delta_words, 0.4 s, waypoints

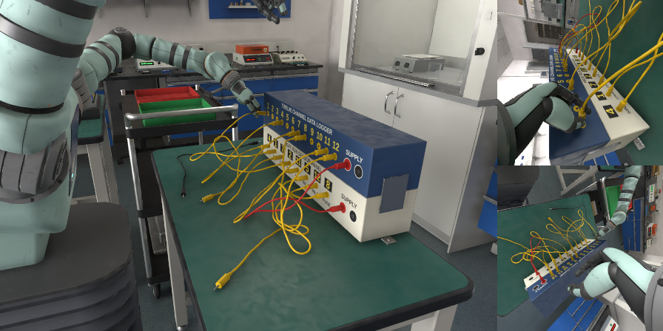R 52 6 694, 56 80 -21, -31 43 85, 9, tips 13 24 104, 13 54 105, 5 37 63. L 27 300 1120, 57 79 24, -45 5 89, 0, tips 2 -33 102, 21 -40 104, 5 -38 53. Base. Camera 458, 0 39 92, 100 1 0

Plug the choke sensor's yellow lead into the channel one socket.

R right 1 open 1t500500500i499501500m500500500 L right 11 down 2 away 3 tipaway 0t512485496i496510494m500500500 B500500500
